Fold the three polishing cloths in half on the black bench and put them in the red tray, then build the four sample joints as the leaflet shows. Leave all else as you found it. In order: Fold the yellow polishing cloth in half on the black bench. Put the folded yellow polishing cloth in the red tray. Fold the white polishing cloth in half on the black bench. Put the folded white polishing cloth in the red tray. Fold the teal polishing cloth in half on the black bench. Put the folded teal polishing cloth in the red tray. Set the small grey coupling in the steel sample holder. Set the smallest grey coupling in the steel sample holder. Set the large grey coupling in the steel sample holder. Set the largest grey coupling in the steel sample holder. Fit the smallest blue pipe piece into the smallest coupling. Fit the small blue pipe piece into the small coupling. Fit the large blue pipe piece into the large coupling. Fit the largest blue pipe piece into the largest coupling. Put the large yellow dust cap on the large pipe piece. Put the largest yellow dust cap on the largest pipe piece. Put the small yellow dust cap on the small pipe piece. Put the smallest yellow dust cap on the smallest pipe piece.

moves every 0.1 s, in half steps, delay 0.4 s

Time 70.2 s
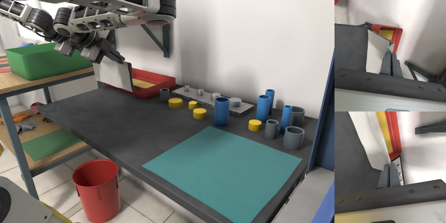C524 R456551465554564555545423546003e490506404 L421551499553564555545423546002e326486470

hold
hold
hold
hold
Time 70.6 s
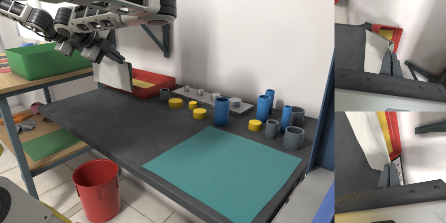C524 R456551465554564555545423546003e490506404 L421551498553564555545423546002e326486470

hold
hold
hold
hold
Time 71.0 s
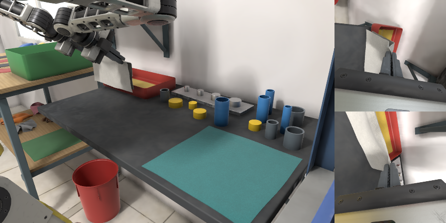C524 R456551465554564555545423546003e490506404 L422551498553564555545423546002e326486470

hold
hold
hold
R515496516504500497500 L517496516503500495500
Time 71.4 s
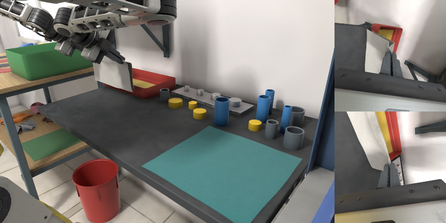C524 R456551465554564555545423546003e490506404 L422551498553564555545423546002e326486470

R529490532509500493500 L531490532507500493500
R538490536511500490500 L538490536509502493500
R536490537511498490500 L536490537509500491500
R536494537511498490500 L536494537507500491500
R536500537511500490500 L536500537507500493500
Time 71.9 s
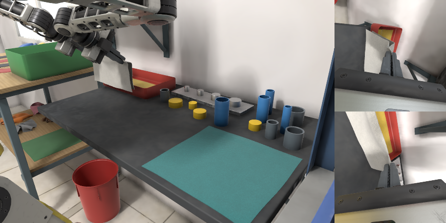C524 R458550468555562556544422544003e491505403 L424550501554562556543422545002e329487470

R536504537511500490500 L536504537507500493500
R536504537509500491500e498496502 L536504537507500493500e535514503
R534508535507500491500e497496505 L536506535505500495500
R534510535505500495500 L534510533504500497500
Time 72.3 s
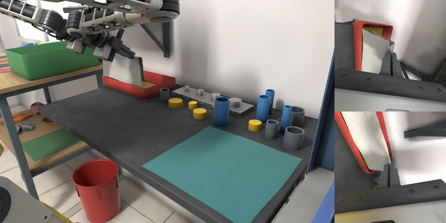C524 R465548475558555560538416539003e492504403 L431548508558557559539418541002e333490471

R534512533505500495500 L534512533504500497500
R534510533505500495500 L534510535
R532512533503498495500 L534512533502500498500
R532512533504498497500 L532512533502500498500
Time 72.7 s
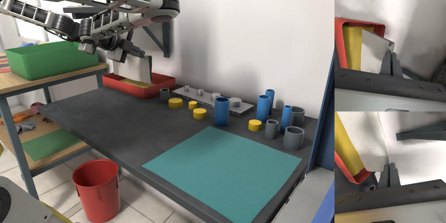C524 R473550483562546563532411533003e492504403 L439550516560551561536414537002e340493471

R529514530504500497500 L529512530
R526512526 L526512526
R524512523502500498500 L522510523
R520512521 L520510521
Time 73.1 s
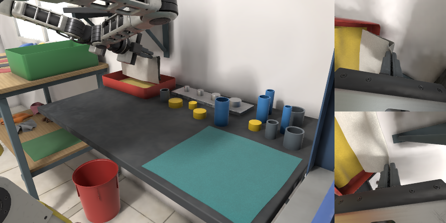C524 R480552490563542565529409530003e491506404 L446552523561549562535413535002e349496471

R507516509498500502500 L509518509498500502500
R495520497493500509500e500498500 L497524496495500505500
R488524488488500512500 L488522488493500507500
R488522486486500514500 L486520486491500509500e504476501
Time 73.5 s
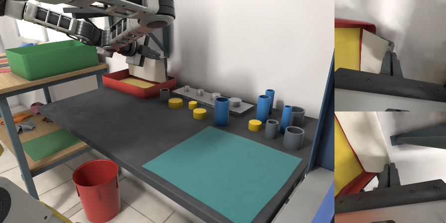C524 R486555496564540566528408529003e489508404 L452555529561549562534413535002e357499469

R485522484484500517500 L484522486489500510500
R485520484484500517500 L486520486489500510500
R485522484484500515500 L485520484489500510500
R486520486484500515500 L485520484489500510500e498490500
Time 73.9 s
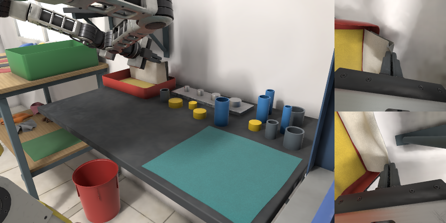C524 R486559496562546564532411533003e488508405 L452559529559553561537415538002e360499469

R483522484486500514500 L483524482490500512500e498494500
R483524482486500514500 L483526482488500514500e502496500
R483526482486500512500 L483524482486500514500e502496500
R483526482486500512500 L483524482486500512500e498502500
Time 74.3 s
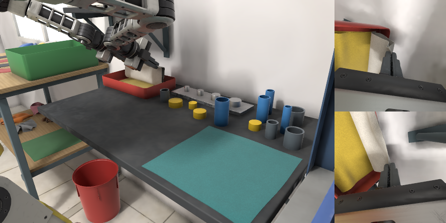C524 R483564493556560557542420543003e489508404 L449563526555561557543421544002e361495469

R481526483488500514500 L483526482486500512500e502504500
R483524482488500514500 L483526482486500514500e504508499
R485522484486500514500 L485522484486500514500e508506499
R486522486486500514500 L484522486486500514500
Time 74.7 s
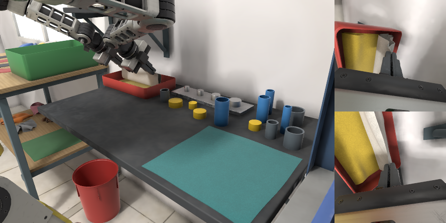C524 R479569489549571550550429551003e489509404 L445569523549571551550430551002e361494469

R486522486486500512500 L486522486486500514500
R486520486484500513500 L485520484486500514500
R486518486484500515500 L485520484486500514500
R488518486486500514500 L488518486486500512500
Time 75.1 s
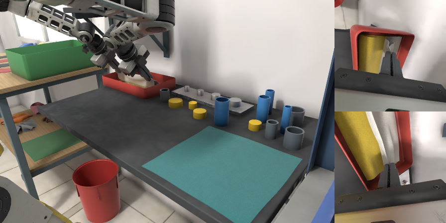C524 R476574486542580543556440557003e489510403 L442574519542580543556440558002e362495469

R493512491 L493512491491500507500
hold
hold
hold
